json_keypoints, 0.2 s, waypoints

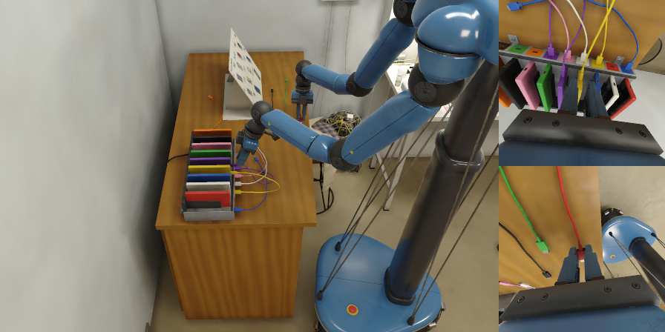R 389 -475 793, -2 26 -96, -100 -9 0, 15. L 578 -31 904, 33 6 -94, -18 98 0, 18. Base. Camera 342 1067 1915, 13 -72 -68, -99 -17 -1
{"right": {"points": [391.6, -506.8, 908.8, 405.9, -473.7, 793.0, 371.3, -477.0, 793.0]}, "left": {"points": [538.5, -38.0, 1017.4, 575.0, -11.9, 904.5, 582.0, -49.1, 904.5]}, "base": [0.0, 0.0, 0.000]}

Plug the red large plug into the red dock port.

{"right": {"points": [407.5, -478.2, 915.7, 407.7, -445.7, 799.8, 387.5, -446.2, 801.4]}, "left": {"points": [537.9, -19.1, 1017.5, 570.4, 7.1, 903.4, 577.3, -30.0, 903.1]}, "base": [-0.1, 0.0, 0.000]}
